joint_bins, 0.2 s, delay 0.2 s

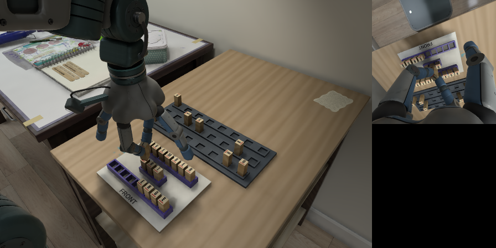R joints 49 -62 -4 121 1 62 -12, 453 -59 114, 1 0 -100, 91 43 1, 11, tips 0 -14 157, 98 0 155, 0 16 157, -98 0 156. Torso joints 459. Base. Camera 236 -398 499, 54 53 -65, 68 -73 -3

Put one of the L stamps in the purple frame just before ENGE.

129 127 121 138 128 125 150 0 128 128 128 128 128 128 128 128 128 128 128 128 128 128 128 128
